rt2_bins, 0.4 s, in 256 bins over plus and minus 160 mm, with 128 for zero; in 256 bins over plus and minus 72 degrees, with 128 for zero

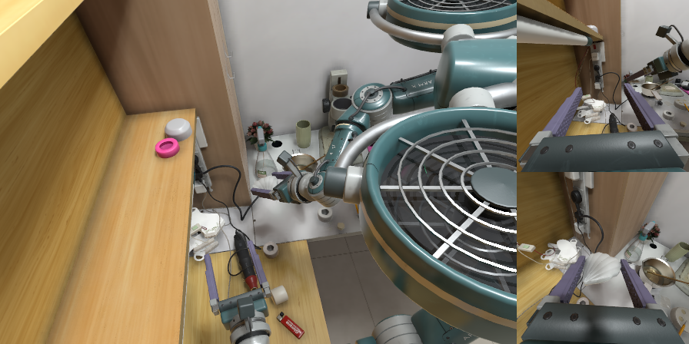R 484 -37 232, 74 -41 -53, -48 -87 0, 66. L 480 208 280, 56 -83 0, -83 -56 0, 80. Camera 250 494 852, 30 -64 -70, -94 -31 -12

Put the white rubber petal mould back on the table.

0 128 97 111 128 128 108 56 128 128 128 128 128 128 1
